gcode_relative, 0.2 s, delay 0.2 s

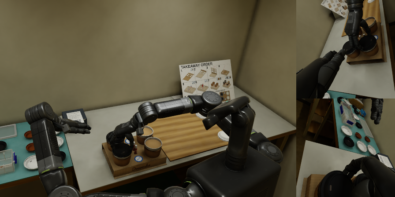R 482 178 127, 1 0 -100, 63 78 0, 64, tips 15 6 125, 24 84 126, 6 85 125, -10 41 62, -22 40 56. L 501 399 220, 0 0 -100, -43 90 0, 30, tips 56 -104 75, 26 -143 96, 4 -153 102, -18 -145 97, -40 -123 85. Base. Camera -311 611 933, 70 -49 -51, -54 -84 7

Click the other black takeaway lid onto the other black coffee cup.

T1 G91 G1 X-0.6 Y0.2 Z-8.7 A0.0 B0.0 C0.0 S49.1
T2 G91 G1 X-0.5 Y-0.1 Z0.3 A0.0 B0.0 C0.0 S29.2
